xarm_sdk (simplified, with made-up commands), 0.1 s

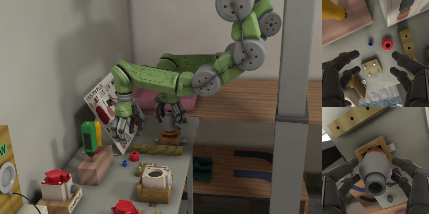R 375 -35 879, 0 -1 -100, 94 -34 0, 64, tips 19 -40 146, 18 40 146, -18 40 146, -18 -40 146. L 477 200 909, 0 0 -100, -32 -95 0, 62, tips 18 39 146, 18 -39 146, -18 -39 146, -18 39 146. Base. Camera -68 1493 1582, 28 -89 -37, -96 -28 -4
right.set_servo_cartesian([374.6, -34.7, 879.1, -179.9, 0.6, 70.3])
right.set_gripper_position(430)
right.move_thumb(18.5, -39.7, 146.0)
right.move_index(18.4, 40.0, 146.1)
right.move_middle(-18.4, 40.0, 146.3)
right.move_ring(-18.4, -39.7, 146.4)
left.set_servo_cartesian([476.7, 199.9, 908.9, 179.9, -0.2, -18.7])
left.set_gripper_position(421)
left.move_thumb(18.4, 39.1, 146.3)
left.move_index(18.4, -39.4, 146.4)
left.move_middle(-18.4, -39.4, 146.4)
left.move_ring(-18.4, 39.5, 146.3)
base.move(0.0, 0.0, 0.0)

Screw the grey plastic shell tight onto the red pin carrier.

right.set_servo_cartesian([374.5, -34.7, 879.6, -179.9, 0.6, 69.1])
right.set_gripper_position(339)
right.move_thumb(18.5, -30.7, 146.0)
right.move_index(18.4, 30.5, 146.1)
right.move_middle(-18.4, 30.4, 146.3)
right.move_ring(-18.4, -30.2, 146.4)
left.set_servo_cartesian([476.6, 199.8, 909.0, 180.0, -0.2, -18.7])
left.set_gripper_position(423)
left.move_thumb(18.4, 39.5, 146.2)
left.move_index(18.4, -39.9, 146.4)
left.move_middle(-18.4, -39.9, 146.4)
left.move_ring(-18.4, 40.0, 146.3)
base.move(-0.1, -0.1, 0.0)
